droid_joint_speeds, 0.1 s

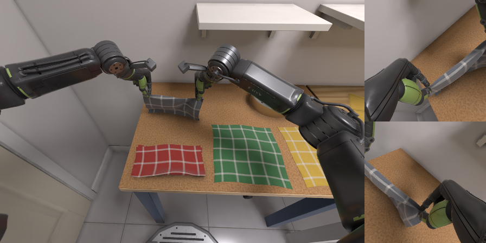R joints 76 24 -66 90 -130 80 -129, 584 -42 923, -1 9 -100, 98 17 1, 0, tips 15 34 124, 17 47 124, 7 45 63, -10 43 56, -22 42 51. L joints 96 43 -94 95 70 -60 50, 584 157 927, -1 -8 -100, -98 17 -1, 0, tips 15 -39 123, 17 -54 124, 7 -45 63, -10 -43 56, -22 -42 51. Torso joints 338. Base. Head 2 48. Camera 102 3 1305, 67 2 -75, 3 -100 0

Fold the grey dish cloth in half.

[-0.11, 0.10, -0.05, 0.28, -0.12, 0.01, 0.18, 1.00, 0.000, 0.000, 0.000, 0.000, 0.000, 0.000, 0.000, 0.000, 0.000, 0.000, 0.000, 0.000, 0.000, 0.000, 0.000, -0.07, 0.14, -0.03, 0.33, -0.24, 0.02, 0.25, 1.00, 0.000, 0.000, 0.000, 0.000, 0.000, 0.000, 0.000, 0.000, 0.000, 0.000, 0.000, 0.000, 0.000, 0.000, 0.000, 0.000, 0.000, 0.000, 0.00, 0.00, 0.00]
